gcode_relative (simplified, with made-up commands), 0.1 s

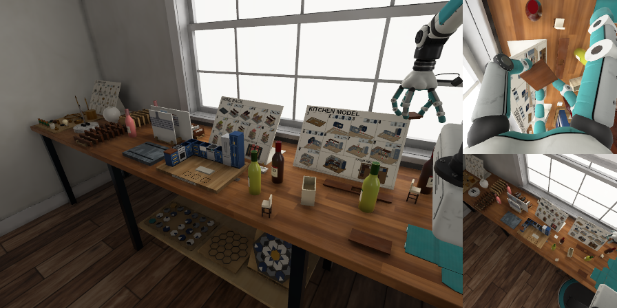R 618 271 306, -3 0 -100, -58 81 2, 52, tips 0 -34 147, 102 -33 138, 19 27 147, -20 27 147, -102 -33 138. Base. Camera -457 277 614, 71 54 -45, 58 -81 -6

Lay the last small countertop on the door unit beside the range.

G91 G1 X-18.5 Y16.0 Z-2.4 A-0.3 B0.4 C-8.7 S36.8
